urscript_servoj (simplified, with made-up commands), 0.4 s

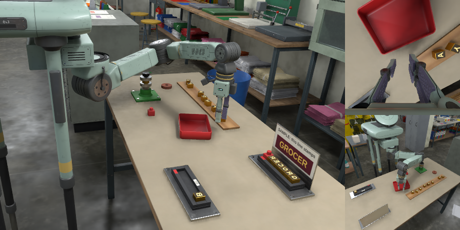R joints -31 100 76 103 77 101 149, 677 -176 80, 0 -1 -100, 68 74 -1, 32. Torso joints 561. Base. Camera 88 -1181 612, 33 84 -42, 94 -34 5
servoj([-0.5471, 1.7422, 1.3289, 1.7903, 1.3413, 1.7570, 2.5987])
rq_move(188)
set_torso([0.561])
set_base([0.000, 0.000, 0.0000])

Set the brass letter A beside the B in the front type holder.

servoj([-0.6654, 1.7344, 1.3460, 1.6964, 1.3799, 1.7672, 2.6364])
